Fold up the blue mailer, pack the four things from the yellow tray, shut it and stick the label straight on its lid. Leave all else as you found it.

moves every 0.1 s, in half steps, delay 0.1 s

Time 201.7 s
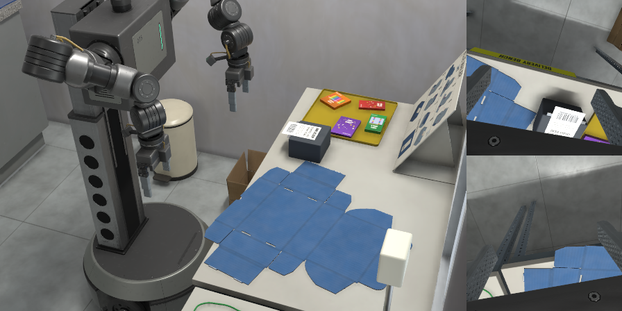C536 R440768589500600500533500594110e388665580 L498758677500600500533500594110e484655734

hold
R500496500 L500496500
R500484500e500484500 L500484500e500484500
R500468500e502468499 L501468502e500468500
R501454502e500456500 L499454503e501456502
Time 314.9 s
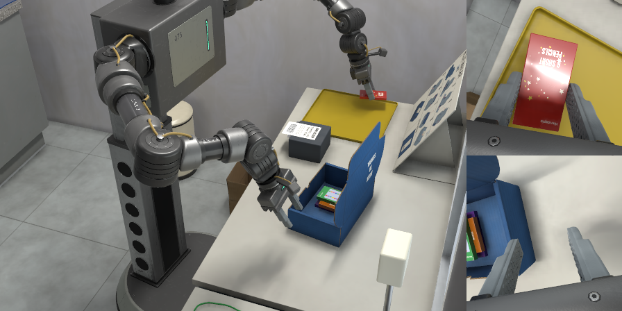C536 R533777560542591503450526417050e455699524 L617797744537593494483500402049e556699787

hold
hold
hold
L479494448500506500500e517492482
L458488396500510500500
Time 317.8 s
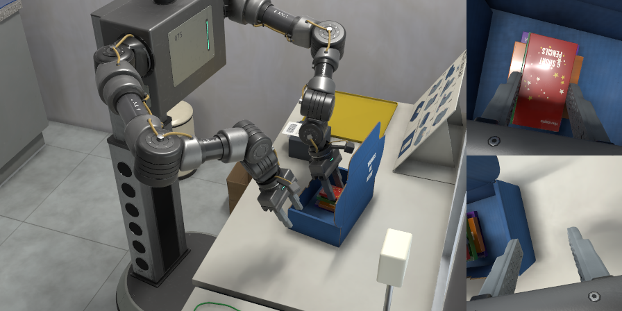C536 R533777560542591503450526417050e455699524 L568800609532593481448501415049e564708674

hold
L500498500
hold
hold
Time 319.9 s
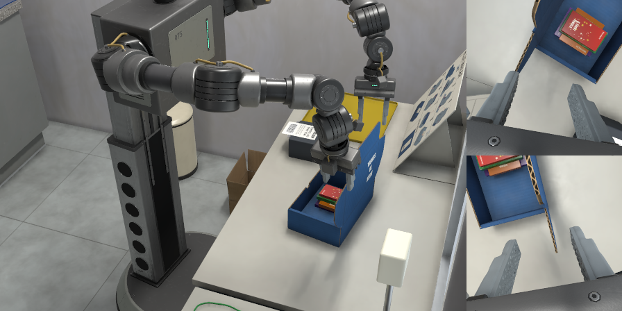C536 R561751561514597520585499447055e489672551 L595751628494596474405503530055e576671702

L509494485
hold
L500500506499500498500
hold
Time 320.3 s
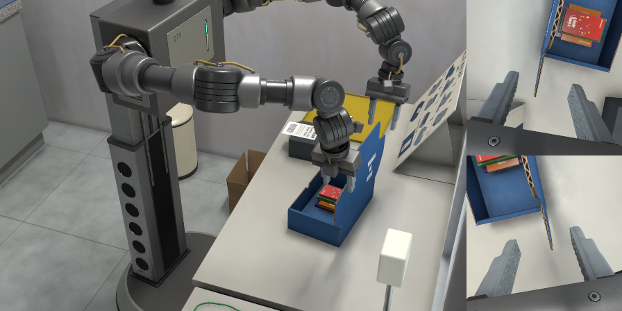C536 R560751559514597520585498448055e489672551 L598750623489597478414501550055e572670691

hold
hold
hold
hold
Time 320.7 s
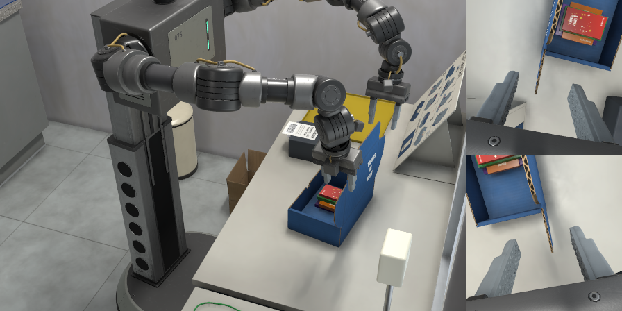C536 R561751560514597520585498448055e489672551 L599750623489597478414502550055e572670691

hold
hold
R500498500
R498498501 L500500500
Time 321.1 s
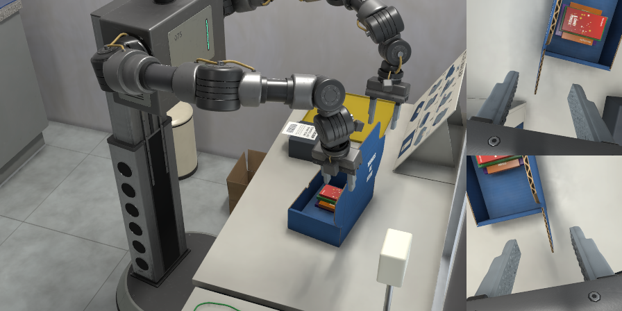C536 R561751560514597520585498448055e489672551 L599750624489597478414502550055e572670691

L501500502
hold
hold
hold
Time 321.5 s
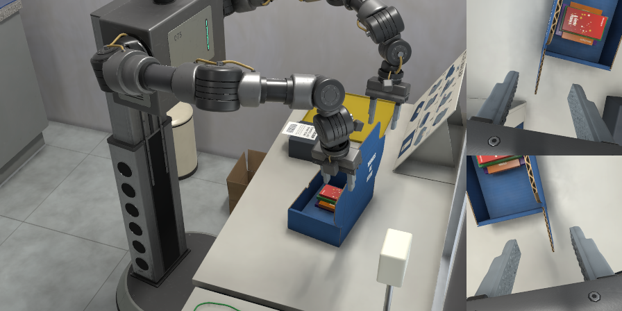C536 R561750560514597520585498448055e489672551 L599750624489597478414502550055e572670691

R507530497502498504489 L504530498504490505489
R513558495504498509478 L506560498506482509478
R511568495 L506568498505484507500
R507556497502500504470 L504556500502492504483
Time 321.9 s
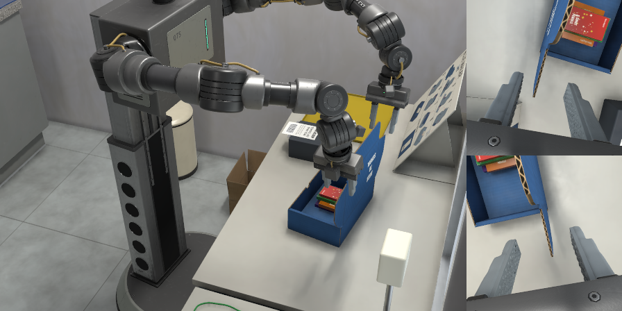C536 R561756560511597522586502448052e493676555 L599756624488597479411498545038e572675688

R500550500 L498550501
R496542502502500499477 L494542500500500500478
R496526502 L496524502
L500508500
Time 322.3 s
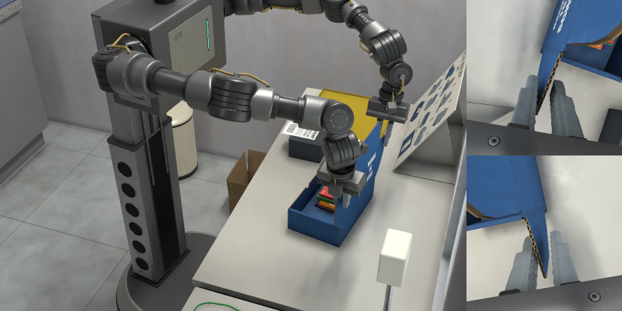C536 R563767560509597523586504448008e496683557 L599767624487597480409496542008e573682687

hold
L500504500500500500500
hold
R500504500498504501500 L500504500500496500500
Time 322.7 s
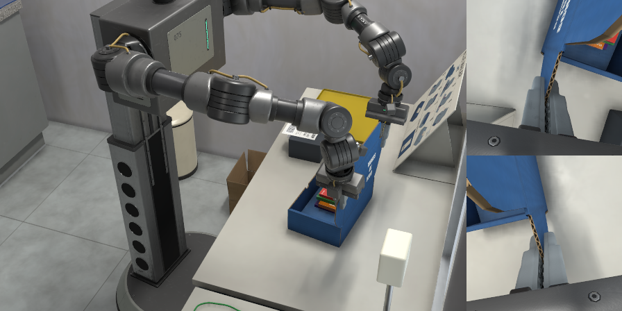C536 R562768560510597523586504448002e495684556 L599768624487597480409497542002e573682687

R497506503497524499500 L496506500499480498500
R495506509497548497500 L491506499496460495500
R494506513498560494500 L488506498496448495500
R495506515499564492500 L490506496494444496500
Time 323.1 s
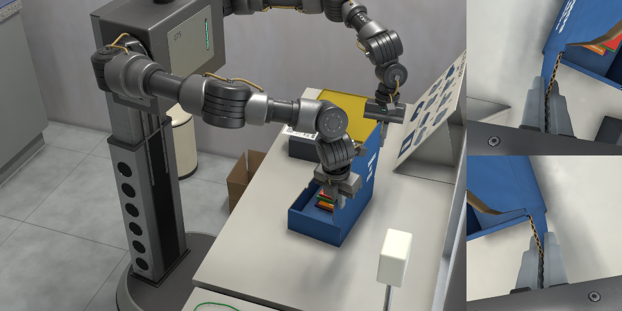C536 R561768560514597519576502435002e492684551 L598768624492597478404499529002e574683691

R497506514499564492500e465510460 L491506495493444494500
R498508516501564491500 L491506493493444494500
R500508515501564491500 L489508494491444495500e506510519
R500510517502564488500 L488508492490442496500
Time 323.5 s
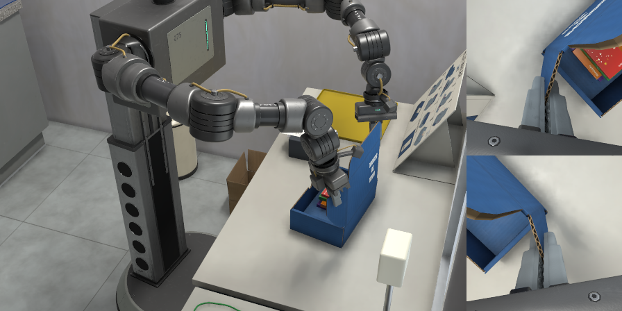C536 R560768563525596508540497409002e485686544 L596768624506596474401503490002e577685699

R500510517502562488500 L487510490488440496500
R503512518503560486500 L487510488487440494500
R506512519505562485500 L486512486485440495500
R506512519505562485500 L486512486485440495500
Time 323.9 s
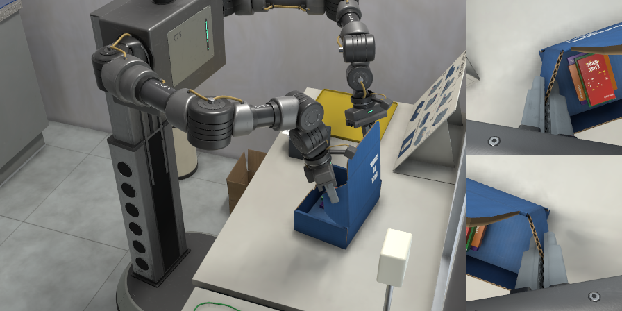C536 R560769566535594494496495400002e484690543 L593769622522594472414505450002e577688700

R506514519504560483500 L486512486485440495500
R504514520503556481500 L487512488484442493500
R500520517497544476500 L486518493481456486500
R494528513490528470500 L485526500477472475500
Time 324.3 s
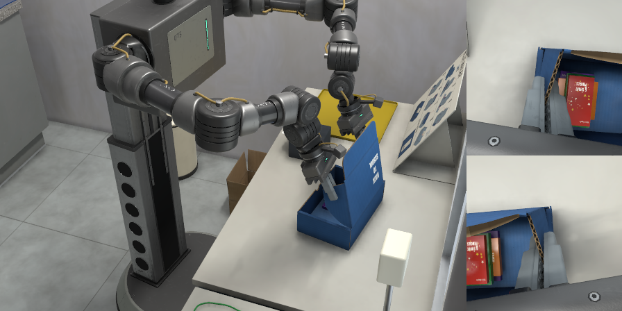C536 R560770571541589478454499411002e488694547 L589770620538589474443501418002e576692694

R489534511483512464500 L485530506478488466500
R486536508481502463500 L486534508479496463500
R486536508480498467500 L488532507481500464500
R485534506481498469500 L486530508485502467500e491542489
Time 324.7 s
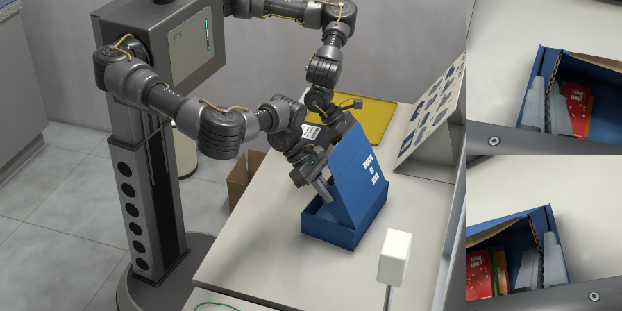C536 R558775573558572463444503417003e489702549 L586776621560573466453497412002e575700693

R485532506482498471500e500542511 L486526508485504469500
R485528506483498474500 L486524508487504473500
R489518505490498485500 L491514506492502481500
hold
